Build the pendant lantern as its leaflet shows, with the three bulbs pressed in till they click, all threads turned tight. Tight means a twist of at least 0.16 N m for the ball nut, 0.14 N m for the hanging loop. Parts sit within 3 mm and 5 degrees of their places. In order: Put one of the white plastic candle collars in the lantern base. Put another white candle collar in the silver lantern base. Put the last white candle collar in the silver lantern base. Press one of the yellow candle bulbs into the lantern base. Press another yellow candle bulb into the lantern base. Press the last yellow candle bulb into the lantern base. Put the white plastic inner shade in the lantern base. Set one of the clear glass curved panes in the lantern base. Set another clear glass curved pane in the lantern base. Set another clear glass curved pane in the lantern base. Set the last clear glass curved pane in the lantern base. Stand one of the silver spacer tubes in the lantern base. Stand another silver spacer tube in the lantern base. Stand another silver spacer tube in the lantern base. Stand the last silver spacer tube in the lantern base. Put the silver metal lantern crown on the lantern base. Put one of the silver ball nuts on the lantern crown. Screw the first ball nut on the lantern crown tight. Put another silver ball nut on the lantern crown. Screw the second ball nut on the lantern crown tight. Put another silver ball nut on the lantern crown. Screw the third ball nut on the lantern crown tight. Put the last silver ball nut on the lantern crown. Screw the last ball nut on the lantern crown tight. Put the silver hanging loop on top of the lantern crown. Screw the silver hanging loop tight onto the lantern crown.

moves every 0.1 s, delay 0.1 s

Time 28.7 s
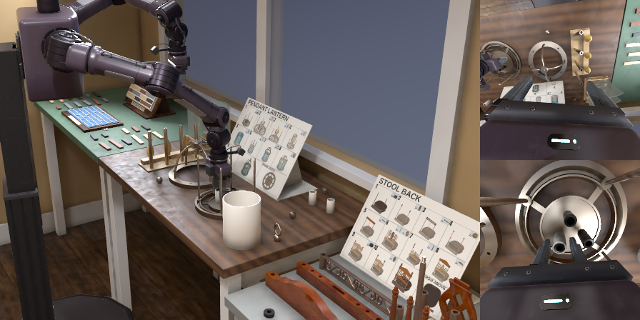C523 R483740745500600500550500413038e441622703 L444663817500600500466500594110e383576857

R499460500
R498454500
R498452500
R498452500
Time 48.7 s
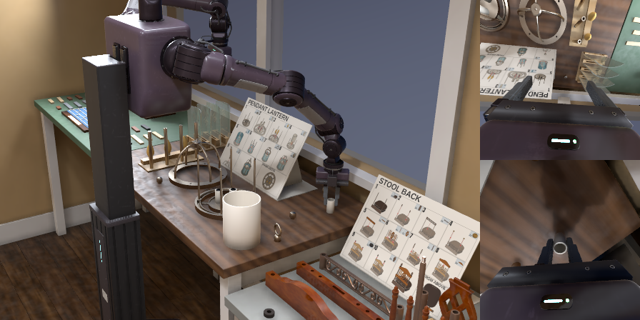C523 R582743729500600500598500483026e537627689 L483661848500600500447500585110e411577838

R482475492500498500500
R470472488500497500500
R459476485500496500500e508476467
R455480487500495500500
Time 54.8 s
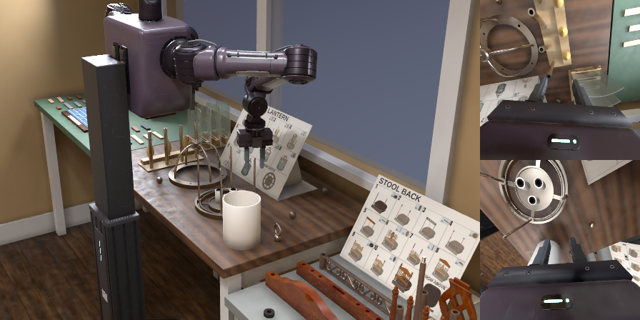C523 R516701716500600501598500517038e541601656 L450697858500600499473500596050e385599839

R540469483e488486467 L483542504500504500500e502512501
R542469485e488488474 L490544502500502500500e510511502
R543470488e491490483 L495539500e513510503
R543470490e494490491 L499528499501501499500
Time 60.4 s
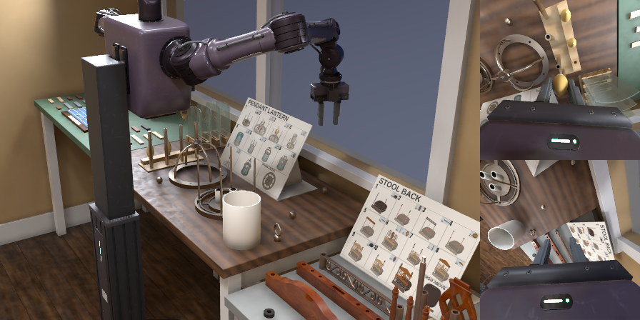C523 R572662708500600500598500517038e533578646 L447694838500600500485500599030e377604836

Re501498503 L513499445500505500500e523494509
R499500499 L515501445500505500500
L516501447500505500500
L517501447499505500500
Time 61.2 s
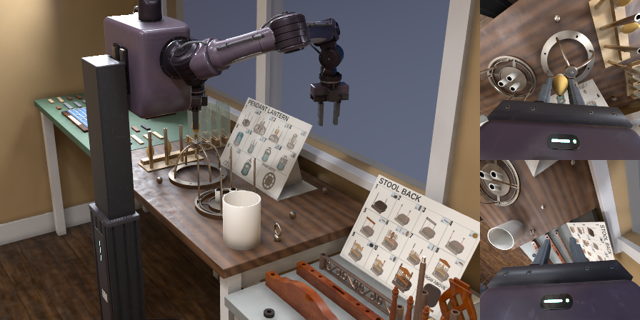C523 R572662708500600500599500517038e533578646 L464695791500600500501500600030e418602842

L526501451499505500500e570493482
L528503453499505500500e566499475
L529504454500504500500e559504472
L531504455500504499500e553505468
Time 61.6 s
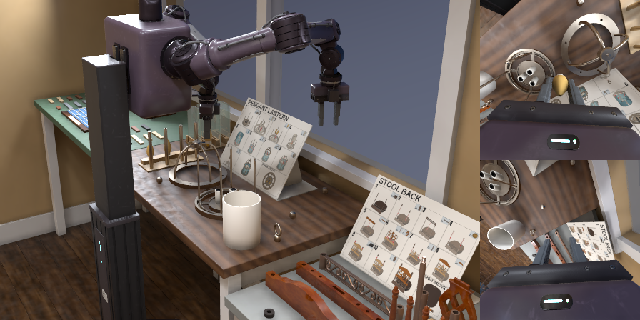C523 R572662708500600500599500517038e533578646 L475697773499600500507500600030e441600835

L531508457500505499500
L528521463499505500500
L524533469499504500500
L521540476500503499500
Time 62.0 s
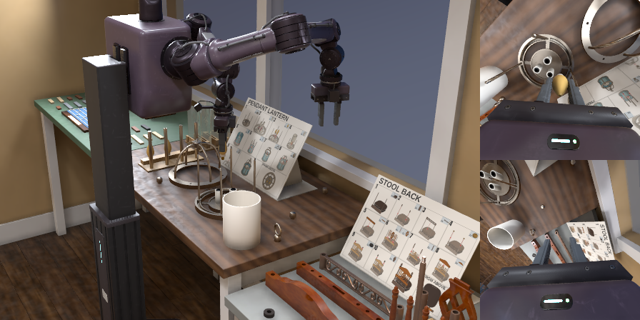C523 R572662708500600500599500517038e533578646 L490706753498600500515501599030e465608816

L518542481500502499500
L512536487
L506526493500501499500
L502514498
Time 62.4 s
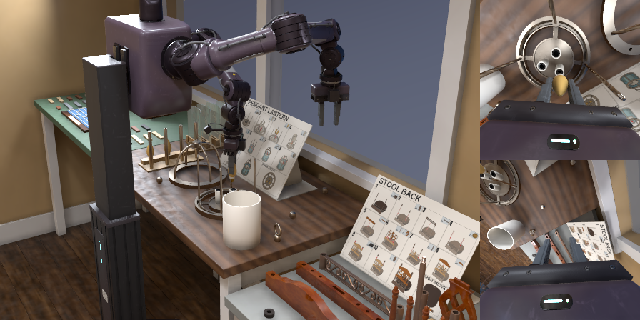C523 R572662708500600500598500517038e533577646 L496721746499600500516500599030e470617807

hold
L498500501
L498500501
hold
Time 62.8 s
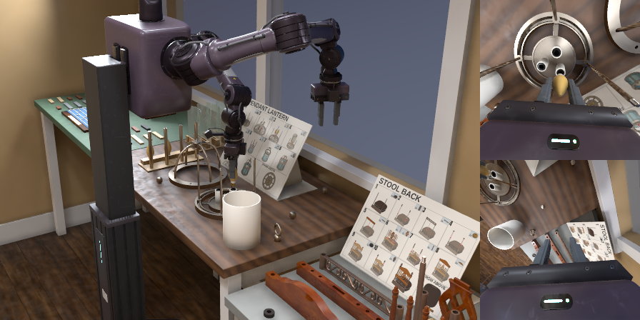C523 R572662708500600500598500517038e533577646 L496723746499600500517500599030e470619806

hold
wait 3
L497499502
hold
hold
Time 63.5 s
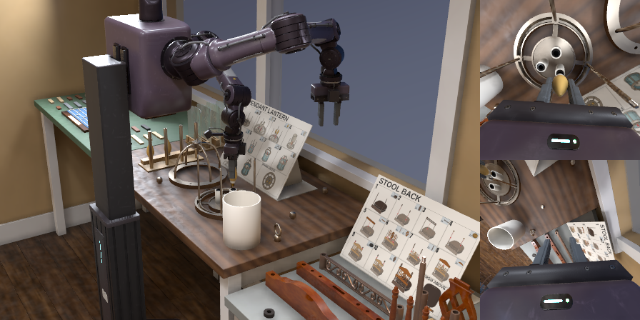C523 R572662708500600500599500517038e533578646 L496723746499600500517500599030e470619806

hold
hold
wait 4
L499505500
L500511500500500499500
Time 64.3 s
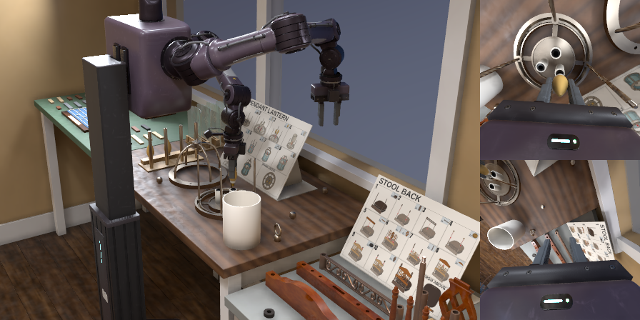C523 R572662708500600500599500517038e533578646 L496723746499600500517500599030e470619806

L499512500
L499509500
hold
hold
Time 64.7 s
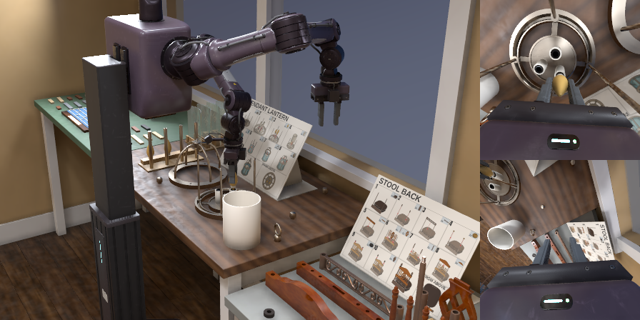C523 R572662708500600500599500517038e533578646 L496728746500600500517500599030e470622805

hold
L499503500
L499507500
L498509500
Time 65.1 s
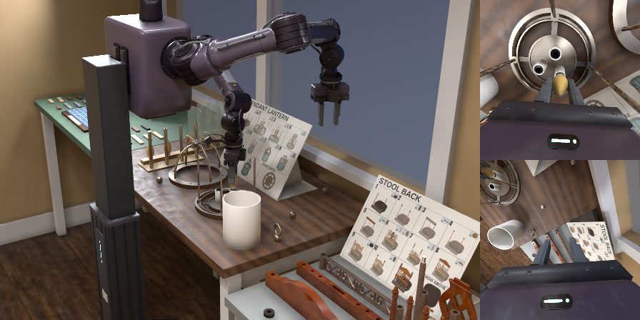C523 R572662708500600500598500517038e533577646 L496729746500600500517500599030e470623805

L498509500
L498510500
L498508500
L498503500
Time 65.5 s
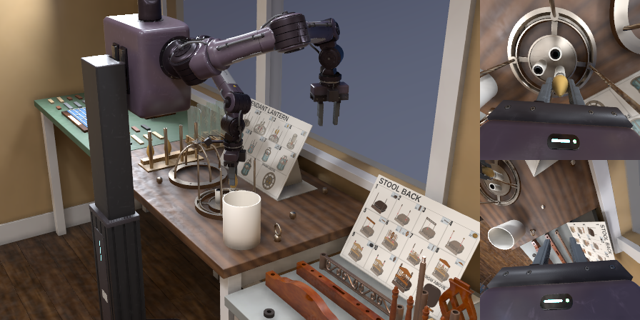C523 R572662708501600500598499517038e533577646 L496730746500600500517500599030e470623805

L498498500
L498497500
hold
hold
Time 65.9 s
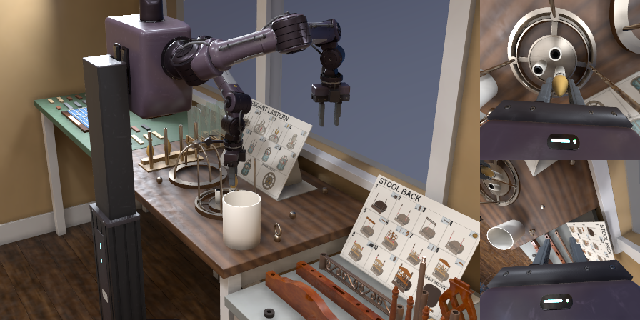C523 R572662708500600500599500517038e533578646 L496730746500600500517500599030e470624805

hold
L498498500
L498499500500501500512
hold
hold
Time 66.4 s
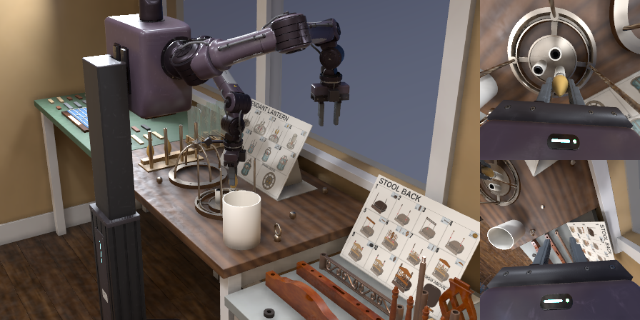C523 R572662708500600500599500517038e533577646 L496730746500600500517500598030e470623805

hold
L499497501
L499483501
L498467502500500500508
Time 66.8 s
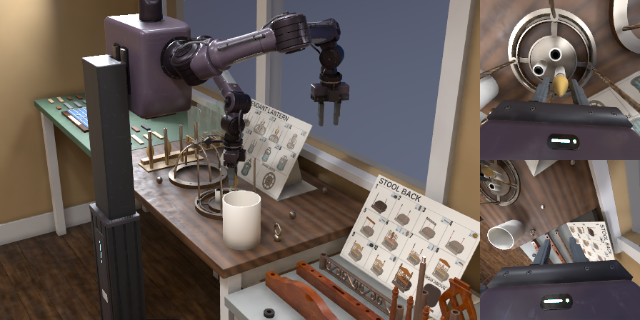C523 R572662708500600500599500517038e533577646 L496729746500600500518500598042e470623805

L495456506500501500500e498473513
L492450510500502500500e495469516
L487452517500504500500e488470522
L481459526500506500500e482465526
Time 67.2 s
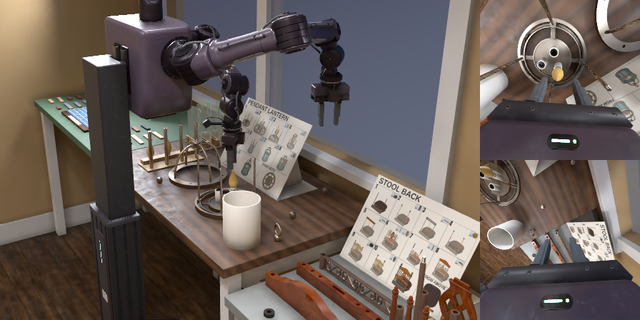C523 R572662708500600500598500517038e533577646 L495711749500600500519500598050e468612811

L475473535500508500500e475466528
L470486542500509501500e466476532
L468495545500510501500e459487533
L468500545500511500500e454492532
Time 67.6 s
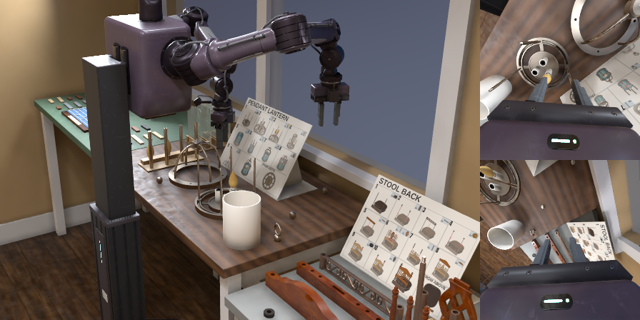C523 R572662708500600500599500517038e533578646 L485698763500600500531500595050e457599824

L468503544500510500500e448501530
L468503545500510500500
L468503545500511501500
L469502545501511500500
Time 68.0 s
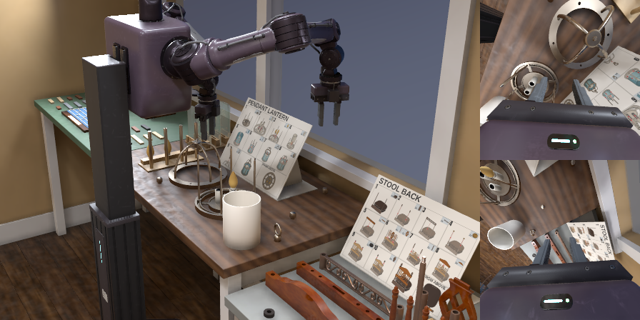C523 R572662708500600500598500517038e533578646 L470699786500600499547501588050e426598840

L469503545501510500500
L468503545500510500500
L468503545500511500500
L468503544500511500500
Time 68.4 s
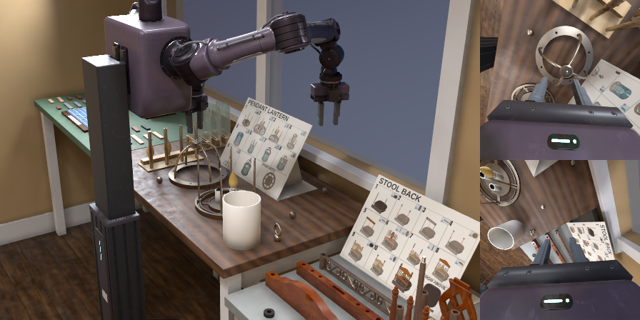C523 R572662708500600500598500517038e533578646 L456700806500600499561501579050e395600842

L469503544501510500500
L469503545501510500500
L469503545501511501500
L470504544501511500500
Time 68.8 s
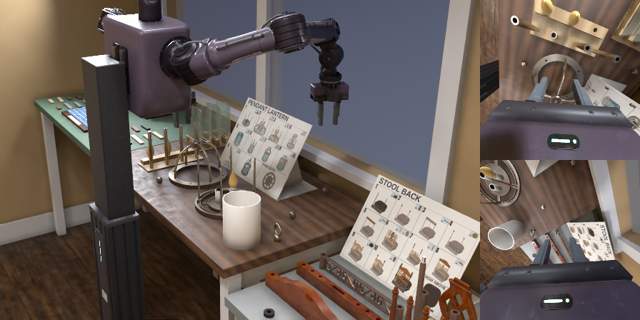C523 R572662708500600500599500517038e533578646 L443702826500600499573500569050e373605834

L470509542500510500500
L472517539500510500500
L478530531501508500500
L485539522501505500500
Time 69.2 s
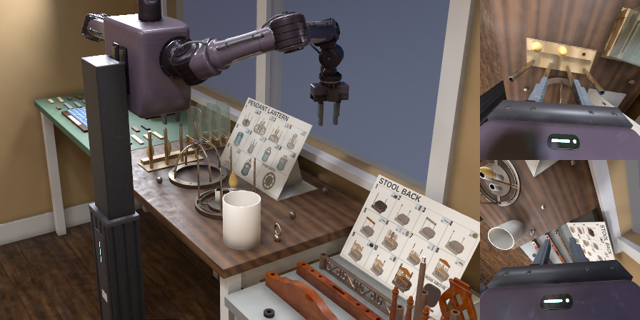C523 R572662708500600500598500517038e533578646 L431707843500600498582501558050e365607830

L492535512501503500500
L496526505501502500500
L498513501
L499503499
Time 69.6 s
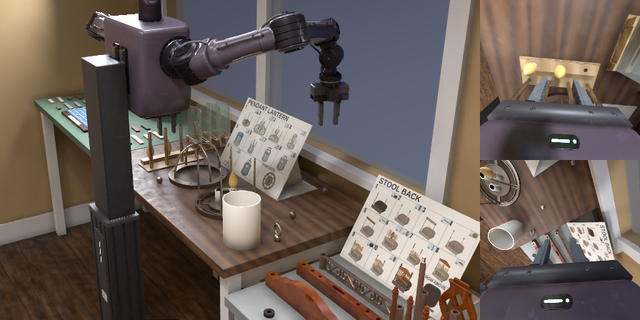C523 R572662708500600500598500517038e533578646 L427723850500600499585501553050e371607833

hold
hold
hold
hold
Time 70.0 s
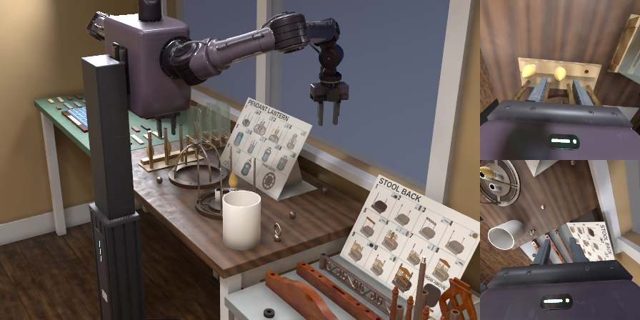C523 R572662708501600500599499517038e533578646 L427723850500600499585500553050e371607833

hold
hold
L501499497
hold
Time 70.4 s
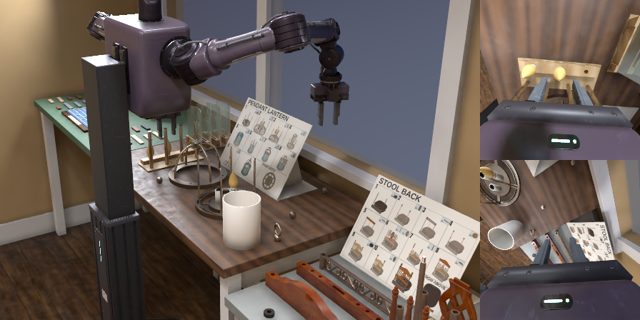C523 R572662708500600500598500517038e533578646 L427723850500600499585500553050e371607833

hold
hold
hold
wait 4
L499509499
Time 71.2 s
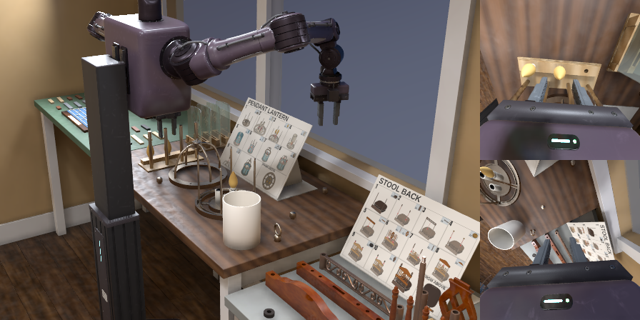C523 R572662708500600500599500517038e533578646 L427723850500600499585500553050e371607833

L498519499501500500500
L498522499e516505507
L499522499e516507506
L500521498e515508505
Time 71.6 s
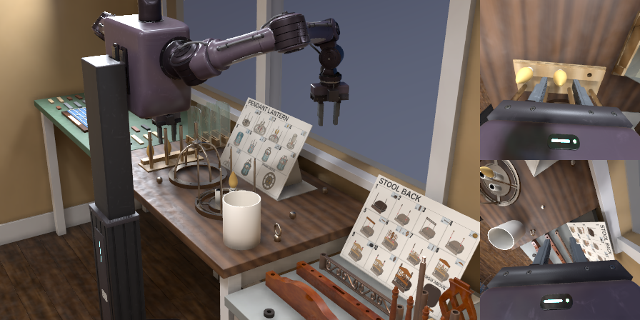C523 R572662708500600500599500517038e533578646 L427731850500600500585500553050e376608835

L499517498
L499510498
hold
hold
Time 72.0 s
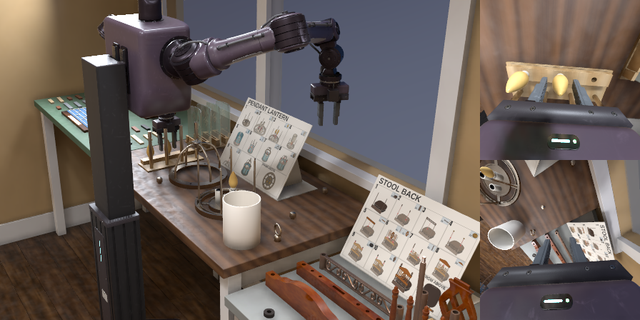C523 R572662708500600500598500517038e533578646 L427738850500600500585500553050e380610837

L499498500500500500460
L499499500500500500460
L500499499500500500460
hold
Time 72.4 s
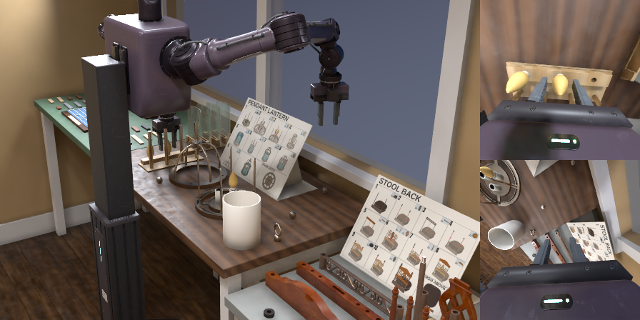C523 R572662708500600500599500517038e533578646 L427738850500600500585500553050e380610837

L500499499500500500460
L499499499500500500469
hold
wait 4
L500483499
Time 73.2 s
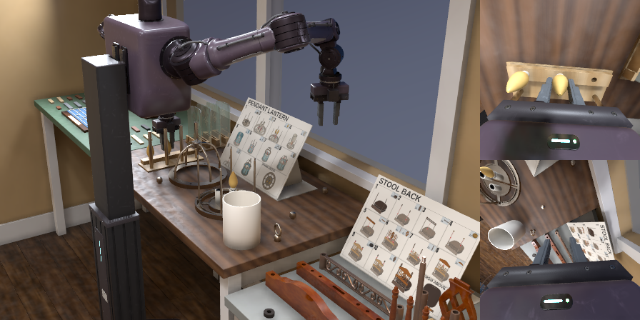C523 R572662708500600500598500517038e533577646 L427738850500600500585500553030e380610837

L501465498
L502454496
L504448494500501500500
L507446492500502500500
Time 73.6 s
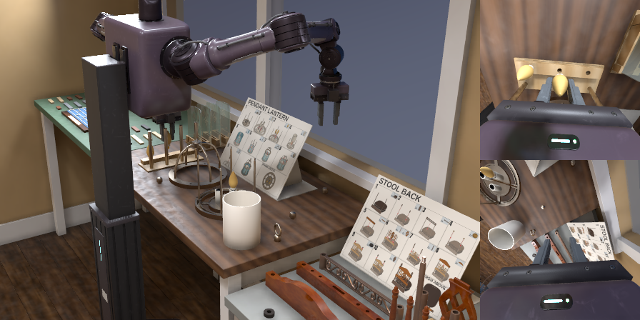C523 R572662708500600500598500517038e533577646 L428722849500600500585500553030e369606832

L509448489500502501500
L514452485500503501500
L520458480499504501500
L527471471499506500500
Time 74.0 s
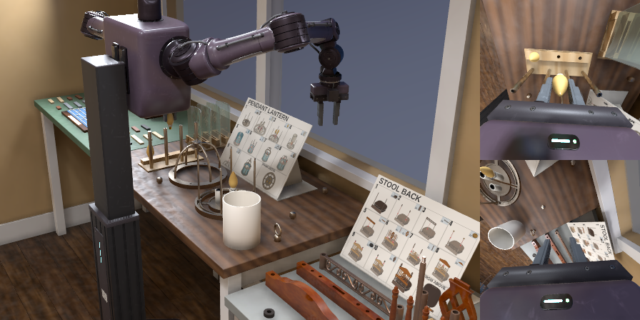C523 R572662708500600500599500517038e533577646 L433700844500600501587499549030e366605830

L533484463500508500500
L535494459500509500500
L535499457500509500500
L534500456500508500500e550499519
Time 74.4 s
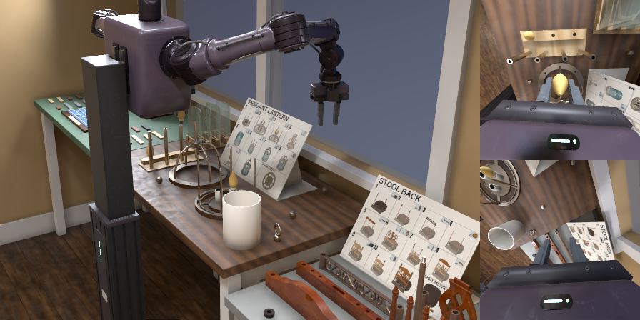C523 R572662708500600500598500517038e533577646 L448694828500600500592500539030e380605838

L532501456500508500500e552498516
L530501456500509500500e555499512
L528501454499509500500e560495507
Re501499503 L527501453499508500500e564487501
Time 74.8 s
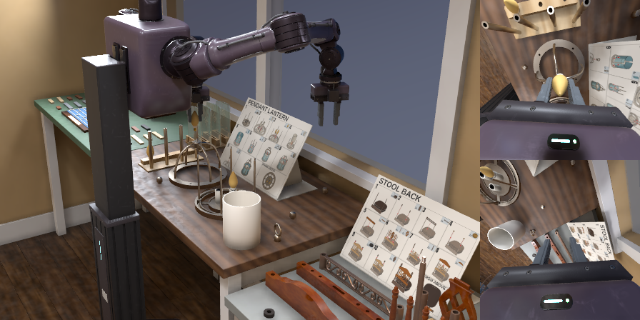C523 R572662708500600500599500517038e533578646 L461695811500600501596500528030e398605842

L527502453500508499500e565490495
L525502452500509499500e565492488
L523502451499509500500e562492483
L521502451499509500500e559497477
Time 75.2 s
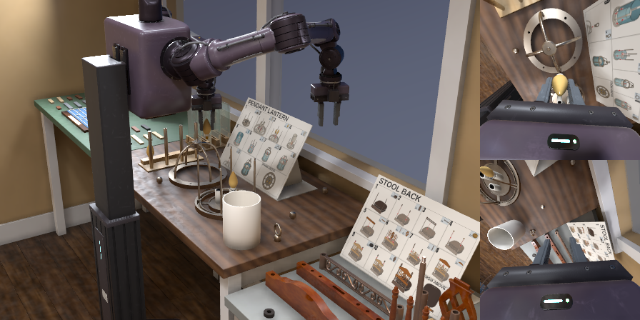C523 R572662708500600500599500517038e533578646 L473696790500600501599500515030e427600840

L519503450500509500500e555504474
L518503450500508499500e550506471
L517505449499508499500e548501464
L515508450499508500500e545498459
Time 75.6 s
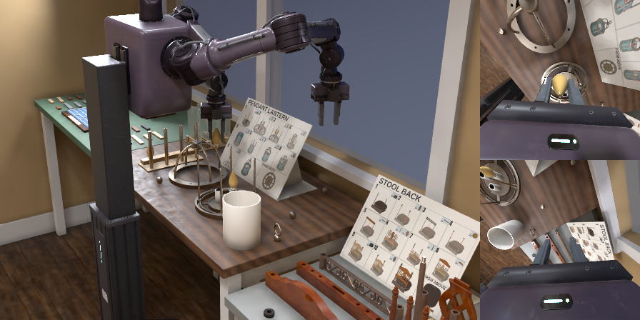C523 R572662708500600500598500517038e533577646 L483697765500600500600500500030e457600824

L513511451500508500500e540502458
L511517452500508499500
L509525456500507499500
L506535467500506499500
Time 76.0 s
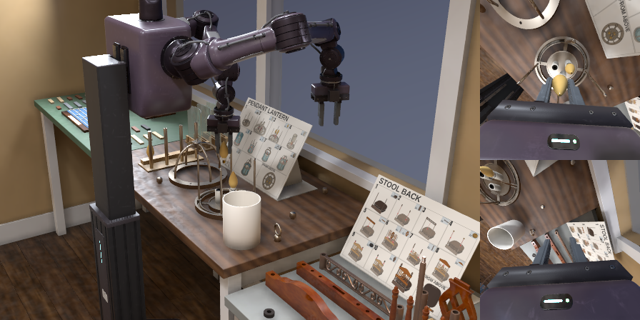C523 R572662708500600500599500517038e533577646 L489704743500600501599500488030e473605804

L503541478499504500500e509533477
L501536490
L499526498
L498513500500500499500
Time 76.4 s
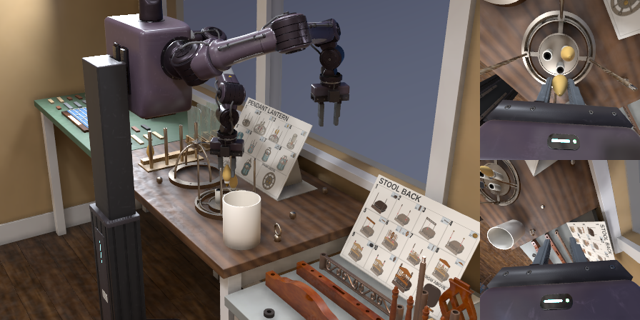C523 R572662708500600500599500517038e533577646 L491719734499600500599501483030e476615797

L498504500
hold
L499499500
hold
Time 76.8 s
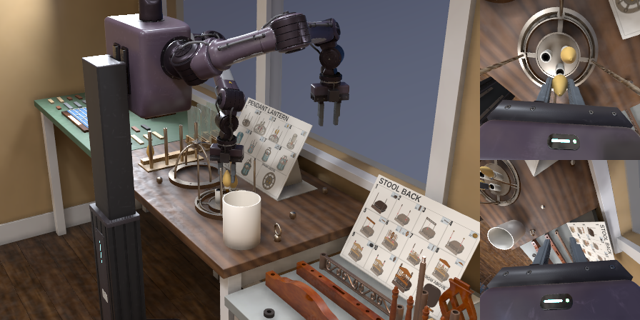C523 R572662708500600500598500517038e533577646 L491723734500600500599500483030e476617796

hold
hold
hold
hold
L497500501
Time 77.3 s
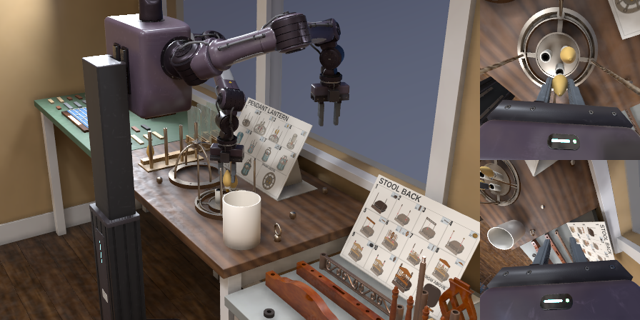C523 R572662708500600500598500517038e533577646 L491723734500600500599500483030e476617796

hold
hold
L498499501
hold
hold
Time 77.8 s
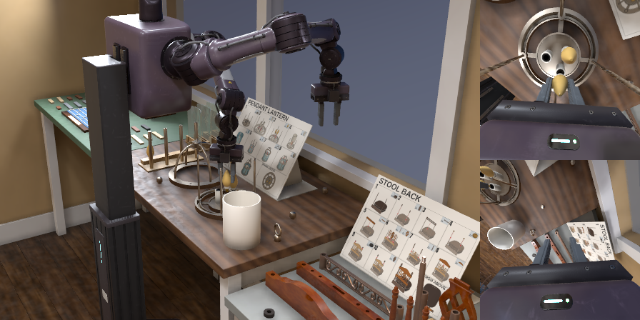C523 R572662708500600500598500517038e533577646 L491723734500600500599500483030e475617797

hold
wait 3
L499505500
L499511500500501500500
L499512500
